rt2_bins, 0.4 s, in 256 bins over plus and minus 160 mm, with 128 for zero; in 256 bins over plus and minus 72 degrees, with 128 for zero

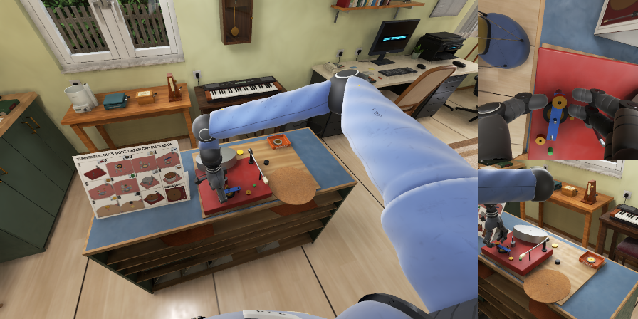R 641 21 951, 3 -3 -100, 95 30 2, 36, tips 0 -29 159, 15 31 160, -15 28 161. Base. Head -7 46. Camera 138 -13 1684, 69 -8 -72, -12 -99 0

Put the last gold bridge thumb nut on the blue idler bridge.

0 129 126 135 128 128 128 201 128 129 128 128 126 128 128 128 128 128 128 128 128 128
